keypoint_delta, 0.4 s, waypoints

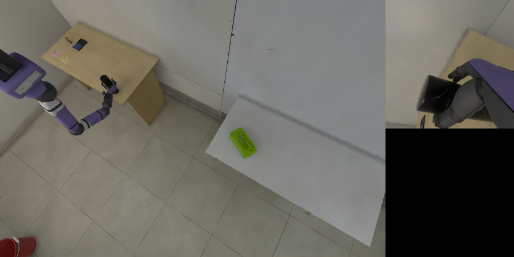R -876 1268 936, -62 -11 78, 72 31 61, 76, tips 15 4 124, 24 95 122, 6 95 124, -9 31 76, -18 32 69. Base. Camera 1440, -8 94 34, 100 8 0

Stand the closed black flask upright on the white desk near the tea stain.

R496501506487495490512505510t500489499i501505498m500505499r499501501l500500501 B500500500
